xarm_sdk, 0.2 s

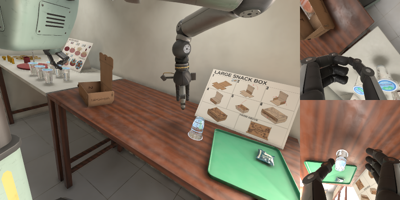R 379 -489 138, 0 -23 -97, 100 2 0, 80, tips 0 -50 145, 23 48 147, 0 48 147, -23 48 147. L 541 284 144, 16 -27 -95, -28 91 -30, 0, tips 0 0 145, 23 -11 108, 0 -11 108, -23 -11 108. Base. Camera -305 -440 400, 91 14 -38, 20 -97 13
right.set_servo_cartesian([379.0, -489.4, 137.9, 180.0, 13.1, 91.1])
right.set_gripper_position(542)
right.move_thumb(0.0, -49.8, 145.2)
right.move_index(23.0, 48.3, 146.8)
right.move_middle(0.0, 48.3, 146.9)
right.move_ring(-23.0, 48.2, 147.0)
left.set_servo_cartesian([540.5, 283.8, 144.2, -162.4, 4.2, -161.4])
left.set_gripper_position(0)
left.move_thumb(0.0, 0.4, 145.3)
left.move_index(23.0, -11.2, 108.4)
left.move_middle(0.0, -11.4, 108.4)
left.move_ring(-23.0, -10.5, 108.4)
base.move(0.0, 0.0, 0.0)

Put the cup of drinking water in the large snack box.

right.set_servo_cartesian([379.9, -510.8, 138.9, 178.7, 5.2, 89.4])
right.set_gripper_position(547)
right.move_thumb(0.0, -50.3, 145.2)
right.move_index(23.0, 48.6, 146.8)
right.move_middle(0.0, 48.7, 146.9)
right.move_ring(-23.0, 48.5, 146.9)
left.set_servo_cartesian([539.7, 283.3, 144.9, -162.4, 4.2, -161.4])
left.move_thumb(0.0, 0.5, 145.2)
left.move_index(23.0, -11.3, 108.3)
left.move_middle(0.0, -11.3, 108.5)
left.move_ring(-23.0, -10.7, 108.3)
base.move(0.1, 0.0, 0.0)
